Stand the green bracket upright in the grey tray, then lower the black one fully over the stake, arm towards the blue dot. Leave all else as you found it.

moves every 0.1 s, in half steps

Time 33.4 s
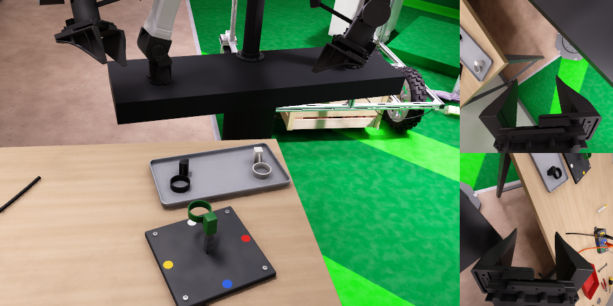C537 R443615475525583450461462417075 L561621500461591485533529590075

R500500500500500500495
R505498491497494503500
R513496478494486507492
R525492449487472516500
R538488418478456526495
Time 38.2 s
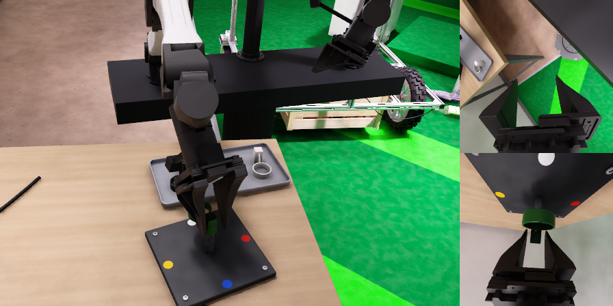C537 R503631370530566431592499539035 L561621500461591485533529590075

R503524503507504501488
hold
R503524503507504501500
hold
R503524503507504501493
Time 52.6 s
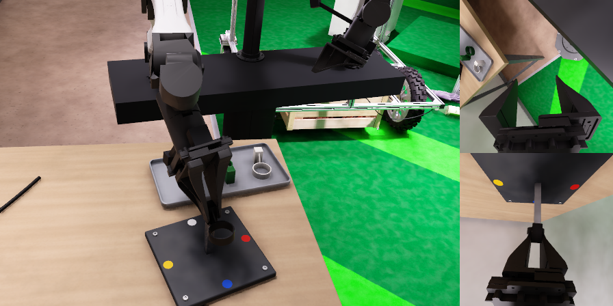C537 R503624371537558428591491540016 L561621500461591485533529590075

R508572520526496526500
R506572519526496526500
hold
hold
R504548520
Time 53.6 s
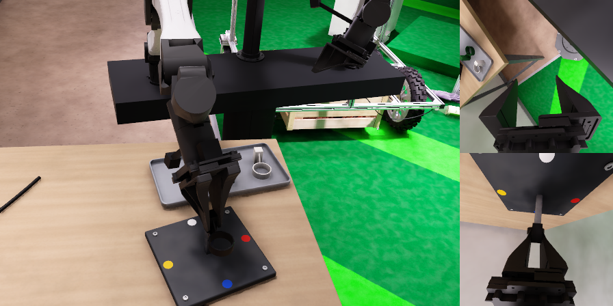C537 R503629371531566431592498539017 L561621500461591485533529590075

R503558501
R501562502507498506500
R499562503507498506500
R498568505509498505500
R498576505511498506500
hold
R499576507
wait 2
R501556502506498504523
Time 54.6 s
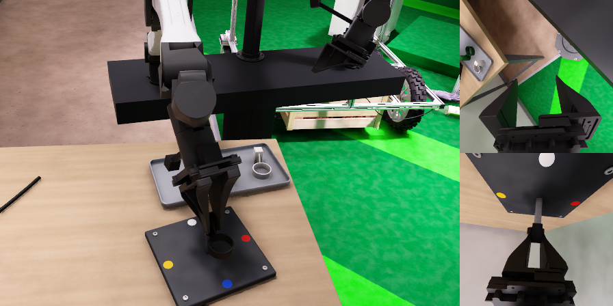C537 R503631370531566432592498539017 L561621500461591485533529590075

R499532498501498504500
R493490503496498501500
R486446514492498497500
R478426537495498498500
R474404558497496497500
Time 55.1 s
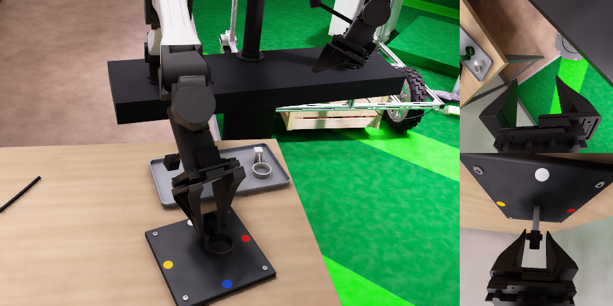C537 R501632374530568434592497539040 L561621500461591485533529590075

R471382561494496496500
R469380562
R470406555
R475442551
R483476543507496501500
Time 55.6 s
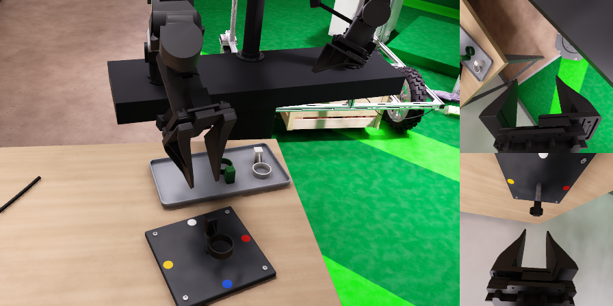C537 R497614380532563429592497539040 L561621500461591485533529590075

hold
hold
hold
hold
hold
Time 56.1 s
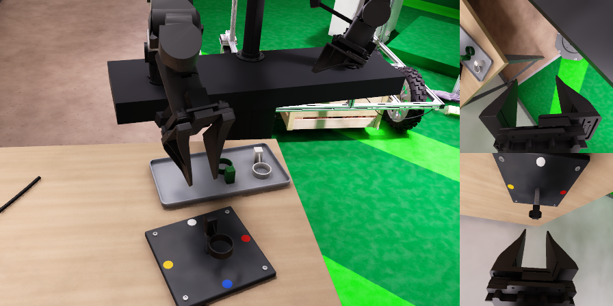C537 R497615382531565431592497539040 L561621500461591485533529590075

hold
hold
hold
hold
hold
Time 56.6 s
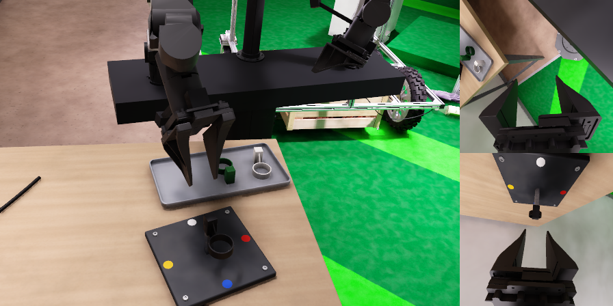C537 R497615382531565431592497539040 L561621500461591485533529590075

done
